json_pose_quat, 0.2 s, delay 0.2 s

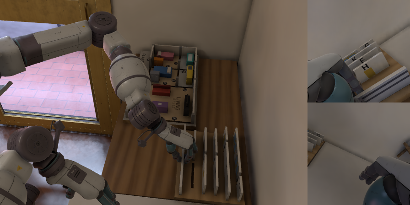R 651 -74 250, 0 -1 -100, 100 -5 0, 119, tips 21 -14 152, 30 130 154, 6 130 155. L 818 292 49, 15 4 -99, -97 -21 -15, 2, tips 22 -46 153, 30 -69 155, 6 -70 154. Base. Camera 947 -425 1042, -23 68 -70, 95 33 0
{"right": {"position": [0.651, -0.074, 0.250], "rotation": [0.004, 0.725, 0.688, -0.001], "gripper": 0.119, "thumb": [0.021, -0.014, 0.152], "index": [0.030, 0.130, 0.154], "middle": [0.006, 0.130, 0.155]}, "left": {"position": [0.818, 0.292, 0.049], "rotation": [0.061, -0.776, 0.626, -0.047], "gripper": 0.002, "thumb": [0.022, -0.046, 0.153], "index": [0.030, -0.069, 0.155], "middle": [0.006, -0.070, 0.154]}, "base": [0.000, 0.000, 0.000]}

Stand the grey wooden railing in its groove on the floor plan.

{"left": {"position": [0.792, 0.313, 0.092], "rotation": [0.060, -0.776, 0.627, -0.042], "gripper": 0.000, "thumb": [0.024, -0.070, 0.144], "index": [0.029, -0.054, 0.149], "middle": [0.006, -0.063, 0.151]}}
